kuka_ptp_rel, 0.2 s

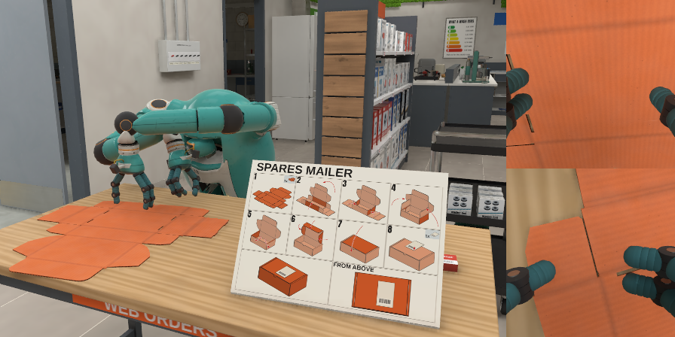R joints 95 26 -52 108 62 -91 94, 452 117 66, 21 38 -90, 98 -8 19, 51, tips 0 -36 135, 12 32 131, -12 32 131. L joints 121 34 -80 65 -83 89 -34, 600 10 77, 1 0 -100, -1 -100 0, 99, tips 0 59 146, 12 -58 147, -12 -57 147. Torso joints 374. Base. Camera 1681 893 501, -89 -40 -24, -40 91 -1

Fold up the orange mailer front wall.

R: PTP_REL {A1 0.03, A2 3.17, A3 0.22, A4 4.65, A5 3.11, A6 -5.59, A7 1.61}
R: GRIP(48.2)
R: SET_thumb({thumb_x 0.0, thumb_y 3.6, thumb_z -4.2})
L: PTP_REL {A1 1.13, A2 -1.81, A3 0.20, A4 -0.04, A5 0.17, A6 0.54, A7 2.44}
L: GRIP(92.0)
L: SET_thumb({thumb_x 0.0, thumb_y 2.7, thumb_z 0.0})
L: SET_index({index_x 0.0, index_y -3.0, index_z 0.3})
L: SET_middle({middle_x 0.0, middle_y -3.8, middle_z 0.2})
